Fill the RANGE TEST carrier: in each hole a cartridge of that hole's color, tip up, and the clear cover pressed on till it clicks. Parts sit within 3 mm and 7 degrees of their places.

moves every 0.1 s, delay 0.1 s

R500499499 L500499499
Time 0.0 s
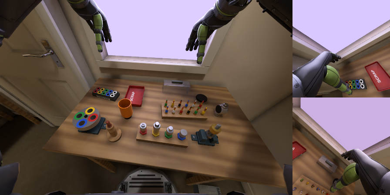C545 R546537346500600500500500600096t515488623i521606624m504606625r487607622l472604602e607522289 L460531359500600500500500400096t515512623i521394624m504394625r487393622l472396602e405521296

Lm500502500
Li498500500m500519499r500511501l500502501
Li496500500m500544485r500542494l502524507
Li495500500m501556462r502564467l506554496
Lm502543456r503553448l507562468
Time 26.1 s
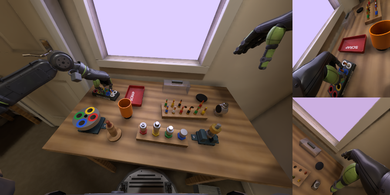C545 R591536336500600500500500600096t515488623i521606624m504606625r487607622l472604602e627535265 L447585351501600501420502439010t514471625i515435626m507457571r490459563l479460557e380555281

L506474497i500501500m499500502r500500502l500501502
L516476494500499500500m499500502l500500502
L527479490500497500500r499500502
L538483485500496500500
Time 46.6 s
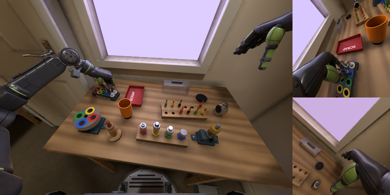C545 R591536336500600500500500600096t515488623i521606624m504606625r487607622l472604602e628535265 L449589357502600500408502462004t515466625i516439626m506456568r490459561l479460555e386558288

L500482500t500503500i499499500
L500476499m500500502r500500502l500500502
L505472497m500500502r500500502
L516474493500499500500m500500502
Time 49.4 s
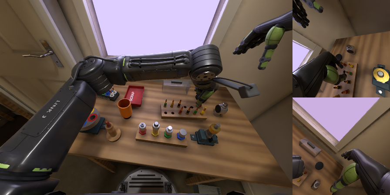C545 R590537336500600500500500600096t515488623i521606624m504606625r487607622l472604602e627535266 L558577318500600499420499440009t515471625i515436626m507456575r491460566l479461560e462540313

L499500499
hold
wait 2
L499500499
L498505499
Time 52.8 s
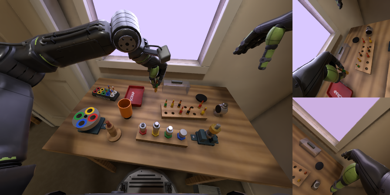C545 R590537336500600500500500600096t515488623i521606624m504606625r487607622l472604602e627535265 L509561333501600500427501431001t515465625i516442626m507456569r490459561l478460555e418530307

L447499514500497500500
L447500515500497500500
L447501514500497500500e466509478
L448502514500497500500e469508477
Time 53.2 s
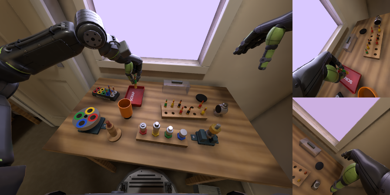C545 R591537336500600500500500600096t515488623i521606624m504606625r487607622l472604602e627535265 L486561340502600500431501428001t515465625i516442626m507456569r490459561l478460555e401535299

L448504514501496501500
L447506514501496501500
L448508514500497500500
L449511514500497499500
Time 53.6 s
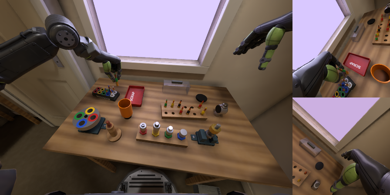C545 R591537336500600500500500600096t515488623i521606624m504606625r487607622l472604602e627535265 L461565347501600501435502424001t515465625i516442626m507456569r490459561l478460555e385541287

L451516513500497500500
L455520512500497500500
L468525508e488509483
L482528504
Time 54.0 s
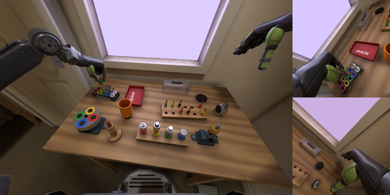C545 R591536336500600500500500600096t515488623i521606624m504606625r487607622l472604602e628535265 L442574353502600501438502421001t515465625i516442626m507456569r490459561l478460555e379547278

L493524501501499501500
L499518499
L501509499
L500503499
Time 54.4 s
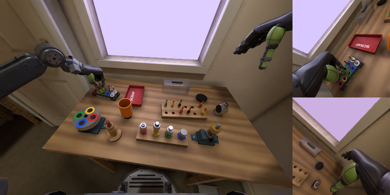C545 R591536336500600500500500600096t515488623i521606624m504606625r487607622l472604602e627535265 L440582353502600501439502421001t515465625i516442626m507456569r490459561l478460555e378549276

L500499499
hold
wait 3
L501500499
hold
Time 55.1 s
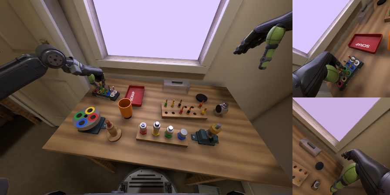C545 R591536336500600500500500600096t515488623i521606624m504606625r487607622l472604602e627535265 L441582353502600502439502421001t515465625i516442626m507456569r490459561l478460555e378549276

L500501499
L500502499
L500503500
L500503500
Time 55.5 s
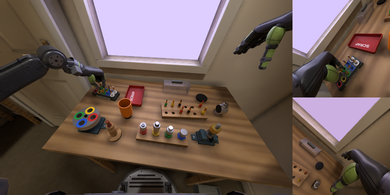C545 R591536336500600500500500600096t515488623i521606624m504606625r487607622l472604602e627535265 L441583353501600502439502421001t515465625i516442626m507456569r490459561l478460555e378550276

L499503499
L499504498
L500504499
L500504499
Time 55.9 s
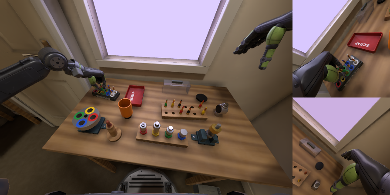C545 R591536336500600500500500600096t515488623i521606624m504606625r487607622l472604602e627535265 L441585353502600501439502421001t515465625i516442626m507456569r490459561l478460555e377550276

L500504499
L499504499
L499504499
L500504499
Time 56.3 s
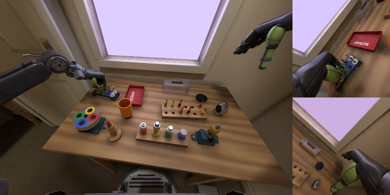C545 R591536336500600500500500600096t515488623i521606624m504606625r487607622l472604602e627535265 L441587353501600502439502421001t515465625i516442626m507456569r490459561l478460555e377551276

L500504499
L500503499
hold
hold
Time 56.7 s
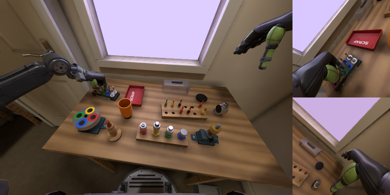C545 R591536336500600500500500600096t515488623i521606624m504606625r487607622l472604602e627535265 L441589353502600501439502421001t515465625i516442626m507456569r490459561l478460555e377552276

hold
L499499499t500496499i500504499
L499500499t500499500i500501500
Lt500502500i500498500
L500498499t500504500i500496500
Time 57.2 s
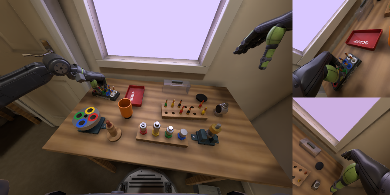C545 R591536336500600500500500600096t515488623i521606624m504606625r487607622l472604602e627535265 L441589353502600502439502421002t514465625i516441626m507456569r490459561l478460555e377552276

L500495499t500507499i499493499m500500501r500500501l500500501
L500490500t500505499m500500502r500500502l500500502
L500483500t500502500i499497500m500501504
L501476499t501500500r500500502l500500502
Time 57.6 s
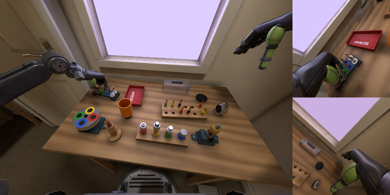C545 R591536336500600500500500600096t515488623i521606624m504606625r487607622l472604602e627535265 L441587353501600501439502421010t514471624i515435626m507456570r490459562l478460557e377551276

L504474498i500501500m499500503r500500502
L513476496500501500500r500500502
L525479493500503500500r500500502
L536482489500504500500m500500501l501501501
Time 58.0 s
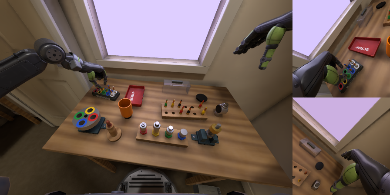C545 R591536336500600500500500600096t515488623i521606624m504606625r487607622l472604602e628535265 L445576352502600502438502421009t515471624i515436626m506456573r490459564l478460558e379548278

L543486487499504500500
L547488487499504500500r500500501
L548491487500504500500l500501501
L547492486500504500500
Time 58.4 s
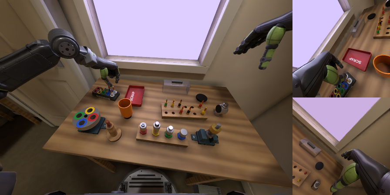C545 R591536336500600500500500600096t515488623i521606624m504606625r487607622l472604602e627535265 L466571346501600501433501426009t515471624i515436626m506457574r490460566l479461559e387544289

L547493486500504500500
L548495486500504500500
L548497486500504500500
L548498486500505500500
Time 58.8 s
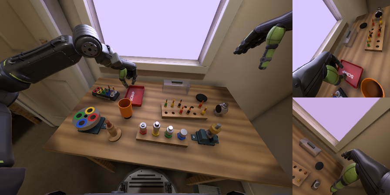C545 R591536336500600500500500600096t515488623i521606624m504606625r487607622l472604602e627535265 L485569341501600500429501430009t515471624i515436626m506457574r490460566l478461560e396542297

L547499486500505500500
L547500486500504500500
L547502486500504500500
L545504486500504500500
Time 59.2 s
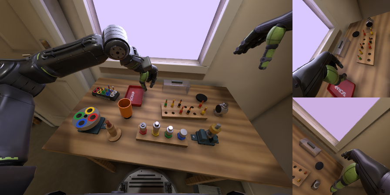C545 R591536336500600500500500600096t515488623i521606624m504606625r487607622l472604602e627535265 L506569335500600500424500435009t515471624i515436626m506457574r490460566l478461560e411539307

L541507487500504500500
L533510490500503500500
L524512492500502499500
L512512495
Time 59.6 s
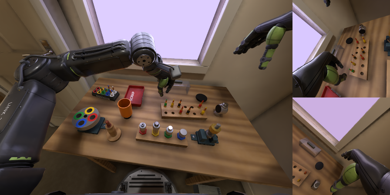C545 R590536336500600500500500600096t515488623i521606624m504606625r487607622l472604602e627535265 L524574330499600500421499439009t515471624i515436626m506457574r490460566l478461560e429540313

L504509498
L499504499
L499501499
hold
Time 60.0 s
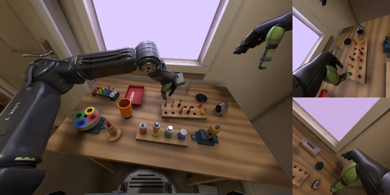C545 R590536336500600500500500600096t515488623i521606624m504606625r487607622l472604602e627535265 L525577330500600500421500439009t515471624i515436626m506457574r490460566l478461560e429541313

hold
hold
hold
L499504499
L499511499
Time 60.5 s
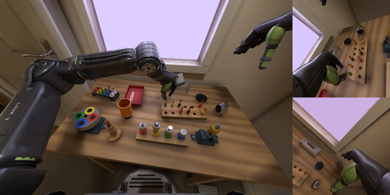C545 R590536336500600500500500600096t515488623i521606624m504606625r487607622l472604602e627535265 L525577330500600500421500439009t515471624i515436626m506457574r490460566l478461560e429542313

L499519499
L499524499
L499522499
L499515499t500497500i500505500
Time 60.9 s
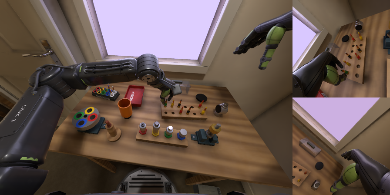C545 R590536336500600500500500600096t515488623i521606624m504606625r487607622l472604602e627535265 L525587330500600500421500439009t515471624i515436626m506457574r490460566l478461560e429547314

L499507499t500495500i501506500
L499503499i501506500
Lt500496500i501506500
Lt500496500i501506500
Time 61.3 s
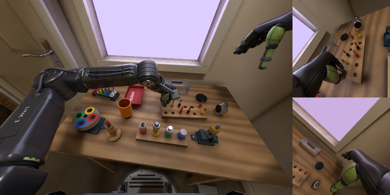C545 R590536336500600500500500600096t515488623i521606624m504606625r487607622l472604602e627535265 L525589330500600500421500439002t515466624i516441626m506457574r490460566l478461560e429549314

Lt500497499i500504498r500500499l501500499
Li500505498m500500497r500500497l501499498
Ll501500497
L499493499i501504499m500500497r500500497
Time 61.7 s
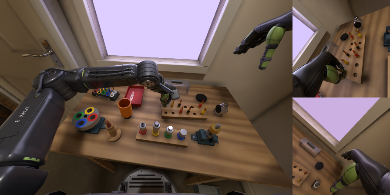C545 R590536336500600500500500600096t515488623i521606624m504606625r487607622l472604602e627535265 L525589330500600500421500439002t515467624i516443626m506456572r490460564l479461558e429549314

L499485499t501496499m500500497r500500497l500500498
L499476499
L499469499
L495469501500501500500
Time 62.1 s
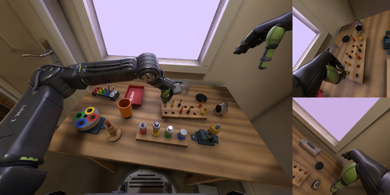C545 R590536336500600500500500600096t515488623i521606624m504606625r487607622l472604602e627535265 L525582330500600500421500439002t515467624i516443626m506456569r490460561l479461556e429546313

L489473503
L476479507500501500500
L464482511t500496499i500503499m500500499r500499499l500499499e471494491
L455486514500502500500e464498488
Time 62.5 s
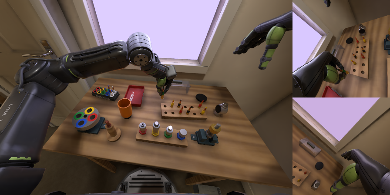C545 R590536336500600500500500600096t515488623i521606624m504606625r487607622l472604602e627535265 L516571333500600500420500440002t515467624i516443626m506456569r490459561l479460556e421541311

L452488516500503499500e463503486
L451492516
L451494516500502500500
L451495516501503500500
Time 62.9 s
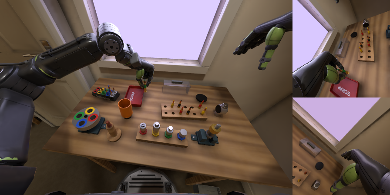C545 R590537336500600500500500600096t515488623i521606624m504606625r487607622l472604602e627535265 L495567341501600500418501443002t515467624i516443626m506456568r490459560l478460555e406543304

L450496517
L450498517500502500500
L450499516500502500500
L450501516500502500500e480504483
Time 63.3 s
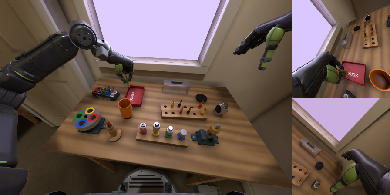C545 R591537336500600500500500600096t515488623i521606624m504606625r487607622l472604602e627535265 L473567349502600500416502446002t515467624i516443626m506456568r490459560l478460555e394547296

L450502516500502500500
L451504516500502500500
L452506516501503500500
L458511513
